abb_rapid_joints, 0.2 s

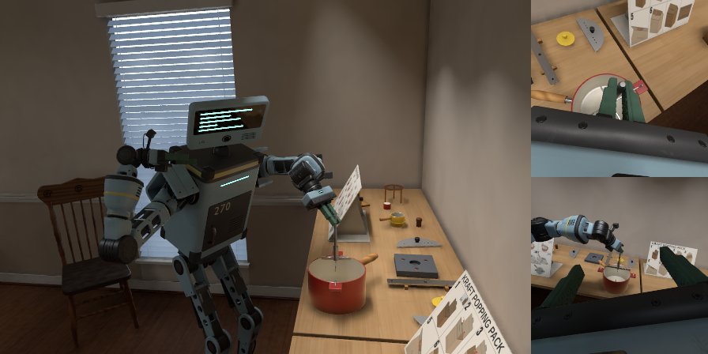R joints 60 64 50 140 -69 87 9, 255 -322 524, 81 58 -7, 57 -74 35, 110. L joints 117 3 -84 70 -125 73 61, 666 -63 302, 73 -14 -67, -19 -98 -1, 9. Torso joints 464. Base. Camera 1367 -1214 838, -63 73 -27, 76 64 -5
T_ROB_R: MoveAbsJ [59.6,64.1,50.1,139.8,-69.3,86.6,9.0], vmax, fine, tool0;
T_ROB_R: g_MoveTo 110.0;
T_ROB_L: MoveAbsJ [117.4,2.6,-84.3,69.9,-125.4,72.8,60.6], vmax, fine, tool0;
T_ROB_L: g_MoveTo 9.4;
Set_torso [463.7];
Set_base [0.0,0.0,0.0];

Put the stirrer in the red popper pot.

T_ROB_R: MoveAbsJ [59.6,63.9,50.4,139.8,-69.3,86.8,9.0], vmax, fine, tool0;
T_ROB_L: MoveAbsJ [116.4,3.0,-84.9,70.7,-126.3,72.1,61.4], vmax, fine, tool0;
T_ROB_L: g_MoveTo 0.5;
Set_base [0.1,0.3,0.0];
